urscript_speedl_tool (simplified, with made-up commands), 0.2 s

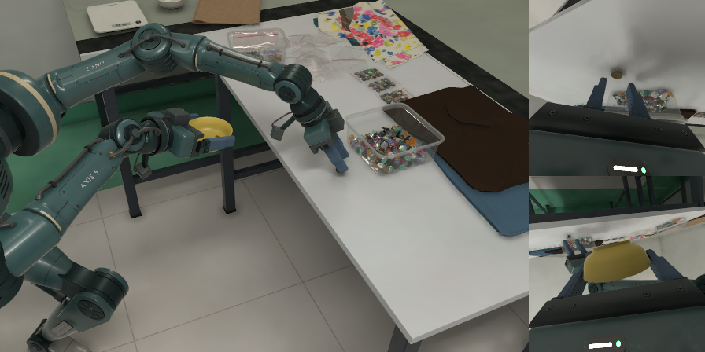R -106 598 841, 64 38 67, -72 -1 69, 98. L 169 690 862, 53 84 -9, 16 0 99, 36. Camera 723, 0 65 76, 100 0 0

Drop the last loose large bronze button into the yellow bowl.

right: speedl(in_tool([0.000, 0.000, 0.000, 0.00, 0.00, 0.00]), a=5)
right: rq_move(51)
left: speedl(in_tool([0.007, -0.002, 0.008, 0.00, 0.00, 0.00]), a=5)
left: rq_move(172)
